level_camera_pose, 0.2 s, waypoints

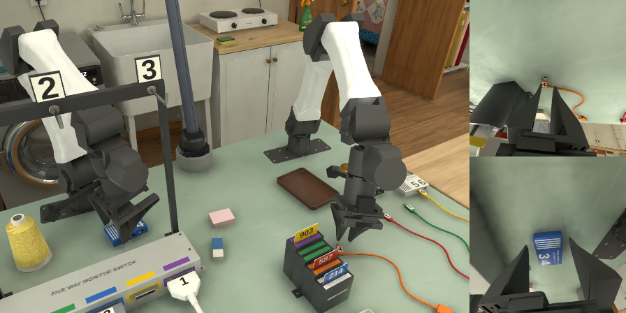R -250 581 599, 12 99 12, -70 0 71, 75. L 234 576 581, -8 93 -35, 100 8 -3, 22. Camera 607, 0 55 84, 100 -1 0
R437645400512599512430500571075 L558644395492593465600508497022

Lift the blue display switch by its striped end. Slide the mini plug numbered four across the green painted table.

R437647400 L558646395492593463600508498022
